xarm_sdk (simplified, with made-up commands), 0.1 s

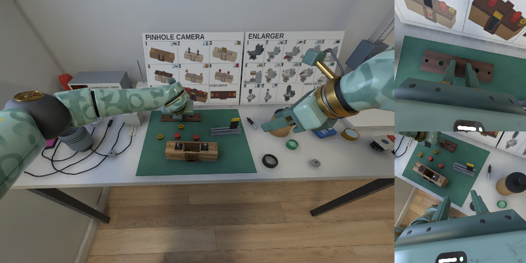R 485 -181 196, 41 37 -84, 67 -74 1, 49. L 688 90 23, 54 2 -84, 3 -100 -1, 23. Base. Head 2 49. Camera 205 3 472, 65 2 -76, 4 -100 0
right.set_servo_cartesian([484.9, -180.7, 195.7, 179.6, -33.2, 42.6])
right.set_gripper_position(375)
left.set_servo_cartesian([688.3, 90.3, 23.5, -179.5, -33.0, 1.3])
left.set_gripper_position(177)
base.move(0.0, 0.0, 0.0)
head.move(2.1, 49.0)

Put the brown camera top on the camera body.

right.set_servo_cartesian([484.8, -180.8, 195.7, 179.6, -33.2, 42.6])
left.set_servo_cartesian([683.6, 89.0, 41.4, -179.5, -33.1, 1.3])
left.set_gripper_position(0)
base.move(0.0, -0.1, 0.0)
